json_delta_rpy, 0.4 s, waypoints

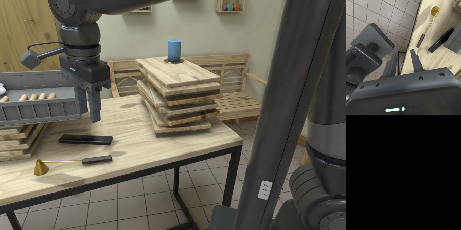R 25 518 1114, 3 8 -100, 37 93 9, 38. Camera -355 208 1351, 85 25 -46, 30 -95 3

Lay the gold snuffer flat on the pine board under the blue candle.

{"arm": {"position": {"x": 54.5, "y": 54.1, "z": -104.5}, "rotation": {"roll": 6.2, "pitch": -2.6, "yaw": -24.6}, "grip": 0.28}}
